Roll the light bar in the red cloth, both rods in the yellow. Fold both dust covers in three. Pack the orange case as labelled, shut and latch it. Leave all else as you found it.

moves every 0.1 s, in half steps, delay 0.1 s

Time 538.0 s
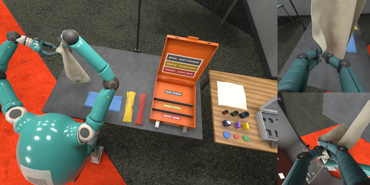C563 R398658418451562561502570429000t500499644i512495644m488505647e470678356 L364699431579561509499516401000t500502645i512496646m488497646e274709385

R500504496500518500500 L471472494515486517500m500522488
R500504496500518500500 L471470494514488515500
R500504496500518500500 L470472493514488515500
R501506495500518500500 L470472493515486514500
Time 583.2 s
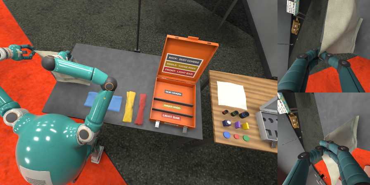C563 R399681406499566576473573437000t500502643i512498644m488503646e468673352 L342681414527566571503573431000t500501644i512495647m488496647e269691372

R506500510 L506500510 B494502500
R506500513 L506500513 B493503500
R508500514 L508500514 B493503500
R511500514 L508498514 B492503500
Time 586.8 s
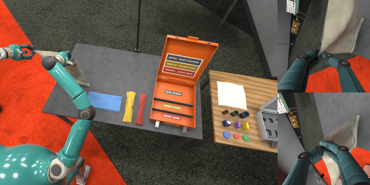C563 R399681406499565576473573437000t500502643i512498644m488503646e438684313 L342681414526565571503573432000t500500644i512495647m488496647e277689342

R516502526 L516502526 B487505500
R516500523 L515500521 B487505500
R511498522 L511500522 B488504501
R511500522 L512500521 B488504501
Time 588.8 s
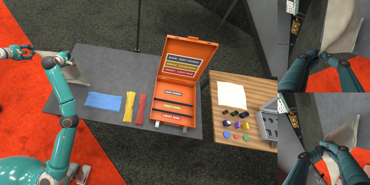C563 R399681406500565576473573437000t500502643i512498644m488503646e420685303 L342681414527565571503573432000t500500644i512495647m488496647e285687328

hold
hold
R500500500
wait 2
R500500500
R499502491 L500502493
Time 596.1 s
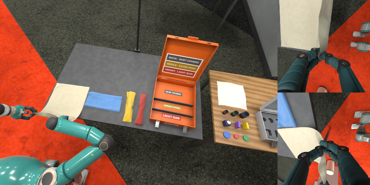C563 R386751319485595529478525406000t500502643i512498644m488503646e465706278 L327751332525595521488525404000t500500644i512495647m488495647e240713323

R498522489494500501500 L500520488
hold
hold
hold
L500500500
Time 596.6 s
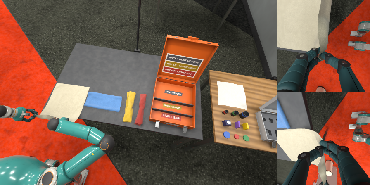C563 R386755317484595525478522405000t500502643i512497644m488503646e466708278 L327755330524595519487522403000t500500644i512494647m488495647e239715323

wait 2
R498502492496498500500 L500502496494502501500
R498502485489498502500 L498504489489502502500
R497504483488498503500 L497504488489502502500
R497504483489498502500 L497504488489502504500
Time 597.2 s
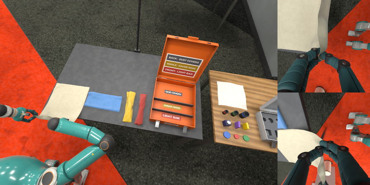C563 R385756314483597520479516404000t500502643i512497644m488503646e465708278 L327756328523596513486517402000t500500644i512494647m488495647e240715323

R495504484488498500500 L497504488489502504500
R495504484488498500500 L497504488488502503500
R495504484488498500500 L498504489488502503500
R497504483489498502500 L498504489489504502500
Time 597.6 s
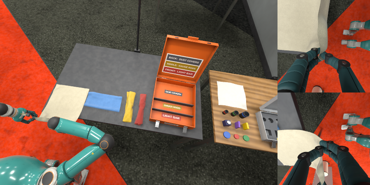C563 R384756311483598513480509402000t500502643i512497644m488503646e465708279 L326756326521598506485509402000t500499644i512494647m488495647e240716324

R499502491492498502500 L499504491494502501500
hold
L500500500
hold
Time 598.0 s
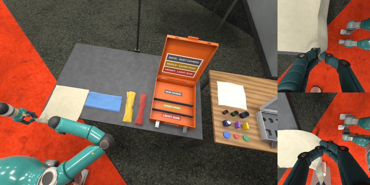C563 R384757309482598508482505402000t500502643i512497644m488503646e465709279 L326757324520598502483505402000t500499644i512494647m488495647e241716324

hold
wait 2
R503508512497500499500 L502508511498500501500
R507514526e497504507 L503516521496502500500
R509518534496500500500e495504508 L503518528494502501500
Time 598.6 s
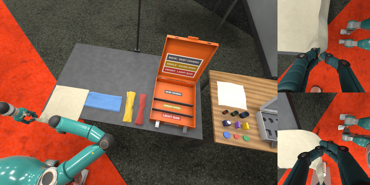C563 R384758311482598507481504402000t500502643i512497644m488503646e465709280 L326758326520598501483504402000t500499644i512494647m488495647e241717324

R508518537496500500500e498508508 L504516526
R509518534496500500500e496516512 L504516526496500500500
R508514533496498500500e496514512 L504516526496500500500
R508510533494498501500 L504512526494502501500
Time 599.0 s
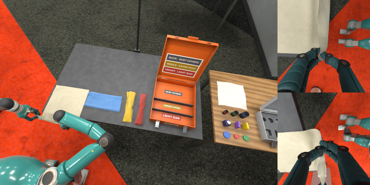C563 R386762320481598504482500402000t500502643i512497644m488503646e464712283 L327762332519598497482500402000t500499644i512494647m488495647e243720326

R509508534494498501500 L504508526494502501500
R508506533494500501500 L505506527494502501500
R508504533492500502500 L503504528494502501500
R508504533491498501500 L502504527494500501500
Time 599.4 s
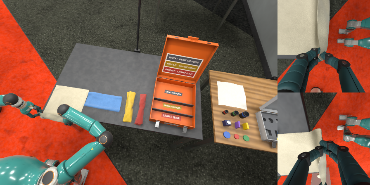C563 R388763326480598499483496402000t500502643i512497644m488503646e462713285 L328763337518598492481496402000t500499644i512494647m488495647e245721327

R508504533493498500500 L504504526494500501500
R508502533494498501500 L505504527494502501500e517502509
R508504533494498501500 L505504527491502501500e517500509
R509504534494500501500 L505504527491502501500
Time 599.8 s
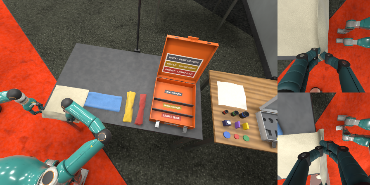C563 R390764333480598493484490402000t500502643i512497644m488503646e460715289 L329764343517598487480490402000t500499644i512494647m488495647e248723329

R506504534492500502500 L503504528494500501500
R507502535492498502500e480500521 L503504528494500501500
R508506533493498500500 L505506527492502502500
R509504534493498500500 L503506528492502502500
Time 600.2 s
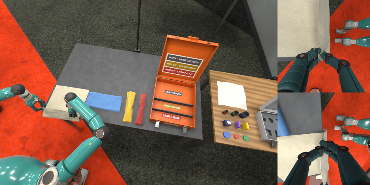C563 R392765340479597488485484402000t500502643i512497644m488503646e456717293 L329765349516597481480484403000t500499644i512494647m488495647e252723331

R507506535491498501500 L506506529492502502500
R507504535491500501500 L506504529492502502500
R506506534493500500500 L506506529494502501500
R508506533493498500500 L503506528495502503500
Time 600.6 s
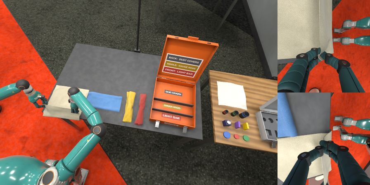C563 R393766347479596481486478403000t500502643i512497644m488503646e451718298 L331766355513596475479478405000t500499644i512494647m488495647e258724333

R508508533493498500500 L503508528493500504500
R507510531493498500500 L505510527492500502500
R506512529494498501500 L504514526492502502500
R506512529492498502500 L503516524494502501500
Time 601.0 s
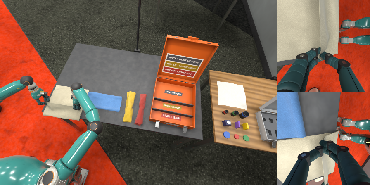C563 R395768354479595476488473405000t500502643i512497644m488503646e445720303 L331768361511595470478473406000t500499644i512494647m488495647e264725335

R505514527492500502500 L505516523494502501500
R505516527493500500500 L503516524494502501500
R504516526494498501500 L503516521494500501500
R502508515 L503510512496500500500
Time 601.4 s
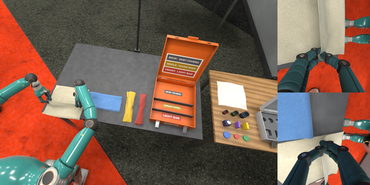C563 R396771361478593470489467406000t500502643i512497644m488503646e436723308 L332772366510593464478467408000t500499643i512494647m488495647e272727337

L500504504
hold
hold
hold
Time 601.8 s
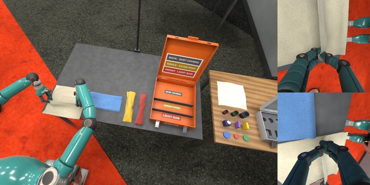C563 R396771361478593469489467406000t500502643i512497644m488503646e435723309 L332772367510593464477466409000t500499643i512494647m488495647e273728337

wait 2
R501504502 L499504503
R502508503499502498500 L501506506
R503510505 L502510508
R502510503 L502508508
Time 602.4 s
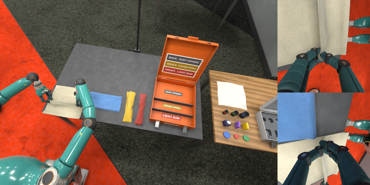C563 R396772361478593469489466406000t500502643i512497644m488503646e434723309 L332773368510593464477466409000t500499643i512494647m488495647e273728337

R499506503 L500506504
hold
hold
hold
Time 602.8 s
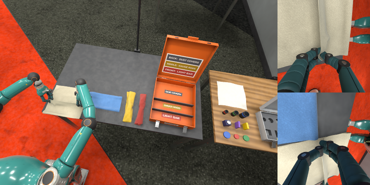C563 R397774362478593469488466407000t500502643i512497644m488503646e434724309 L333774369510593463477466409000t500499643i512494647m488495647e274728337

Rt500519486i500488492m500481489 Lt500480486i500520488m500520488
Rt500503495i500502498m500496496 Lt500496495i500507494m500506494
Rt500483501i500516501m500512499 Lt500516501i500491498m500490498
Rt500478503i500523503m500516501 Lt500523503i500485500m500484500
Rt500474504i500527504m500520502 Lt500525504i500483501m500483501
Rt500476504i500525505m500516502 Lt500515502i500489501m500489501
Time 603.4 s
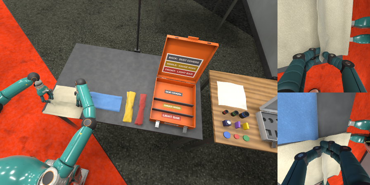C563 R397773362478593469488466407000t500494642i512502642m488510645e434724309 L333774369510593464477466409006t500510644i512488646m488488646e274728337

Rt500491501i500509502m500507501 Lt500504500i500496500m500496500
Rt500499500i500501500m500501500
Rt500504500i500497500m500498500 Li500501500m500501500
hold
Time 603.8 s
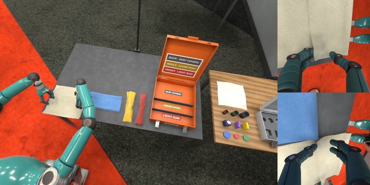C563 R397773362478593469488466407031t500475646i512523647m488523647e434724309 L333774369510593464477466409029t500523645i512478647m488478647e274728337

Rt500502500
hold
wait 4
R501500509e491492501 L502500511
R499500517503500501500 L505500520503498498500
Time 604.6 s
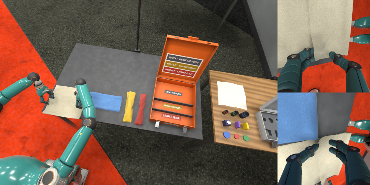C563 R397773362478593469488466407027t500477646i512521647m488522647e434724309 L333774369510593464477466409027t500523645i512478647m488478647e274728337

R497496523505500501500 L506498522
R498494520507500500500 L503494521506498499500
R498488515511500498500 L506488517511498498500
R497486511514502496500 L506484513515498498500
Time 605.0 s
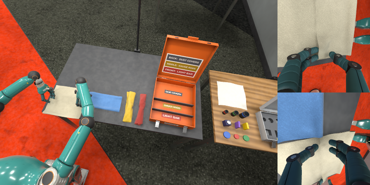C563 R396773367478594473489470405027t500477646i512521647m488522647e431722310 L334773374511594467478470407027t500523645i512479647m488478647e277727337

R499482505514504496500 L503480505516498500500
R498480501511502496500 L501478502513498499500
R498478497511502496500 L501478497512498500500
R497478495511502496500 L500480496510498501500
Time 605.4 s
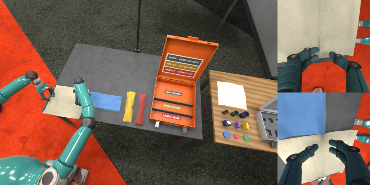C563 R396769368480596481486479403027t500477646i512521647m488522647e434720309 L335770375513596476479479404027t500523645i512479647m488478647e274725337

R499478494510502497500 L500480496510498501500
R497480495510502497500 L500480496510498501500
R497480495510502497500 L500478496510498501500
R499482494509502495500 L500480496509498499500
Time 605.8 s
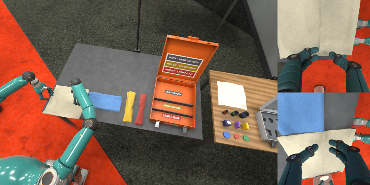C563 R395765367483598489485487402027t500477646i512521647m488522647e438717306 L335765374512598484481487403027t500523645i512479647m488478647e270722336

R500488496505500497500 L501488497506500499500
R499496498
hold
L500500500
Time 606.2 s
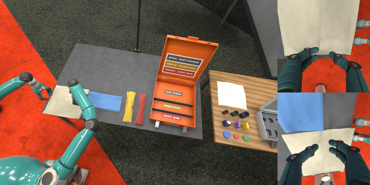C563 R395762366485599494484491402027t500477646i512521647m488522647e440716305 L335763374513599489481491402027t500523645i512479647m488478647e268721336

hold
hold
R495500477509502492500t500492500i500508500m500508500e525488483 L497498479512498504500t500508500i500491500m500491500
R491502454521502485500t500486500i500515500m500514500e547478465 L492498456524498509500t500514500i500486500m500486500
R490500441525502483500e549478461 L488498442528498508500t500513500i500487500m500487500
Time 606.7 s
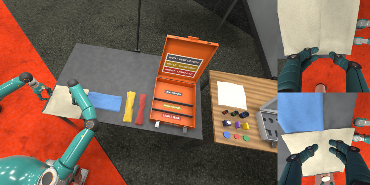C563 R395762365487599496483494402030t500476646i512522647m488523647e442715304 L334763372512599492481494402030t500524645i512477647m488477647e267720335

R490502441525502483500e539486467 L488500442527498507500
R489504446525502483500e530488472 L491502447527498507500
R490508448523502484500 L492506449527498507500
R491510450523502488500m500501500 L491508450528498504500
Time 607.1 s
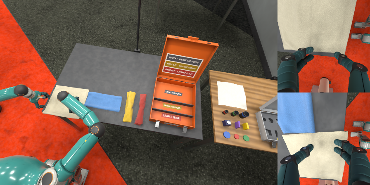C563 R392763353499599515482515403054t500464646i512535647m488535647e451711296 L332763361506599513483514403055t500536645i512465647m488465647e257718332

R492516451525502492500 L492516451528498500500e472496489
R493520453526500493500 L493520453526500496500e477498488
R494524455527500495500 L492522456526500496500
R492526460527500495500 L492524460526500496500
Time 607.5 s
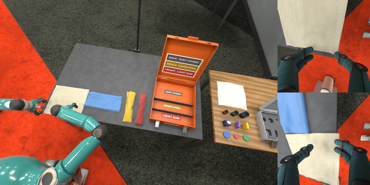C563 R391766342507594534483534408055t500463646i512536647m488536647e455710292 L330766350506594534484534408055t500537645i512465647m488464647e252717330

R493528465526500496500 L493528465526500496500
R494530475521500497500 L495530473521500497500
R497532483515500498500 L499534482514500496500
R499536491511500498500 L499538491511500498500
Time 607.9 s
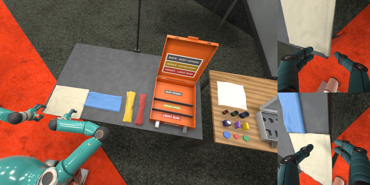C563 R389772335509585552485553416055t500463646i512536647m488536647e457715291 L329772343509585552485552416055t500537645i512464647m488464647e250722330

R500536496510500497500 L499538494511500498500
R499524498 L501524497
hold
hold
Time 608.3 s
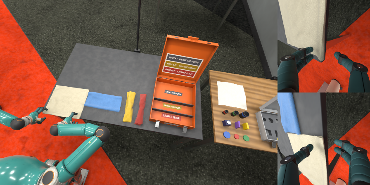C563 R389778334510582556485557419055t500463646i512536647m488536647e457718292 L329778342510582556486557419055t500537645i512464647m488464647e251726330

hold
R501500502 L499500503
R502502508 L500500507
R502502511 L502502511
R503502512 L502502511501500502500
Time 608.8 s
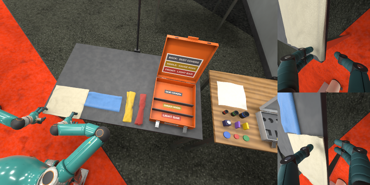C563 R389778335510582556486557419055t500463646i512536647m488536647e457718292 L329778342510582556486557419055t500537645i512464647m488464647e250726330

R502502511 L500502512
R503502510 L500502512
R502502511 L502502511
R503502512 L502502511
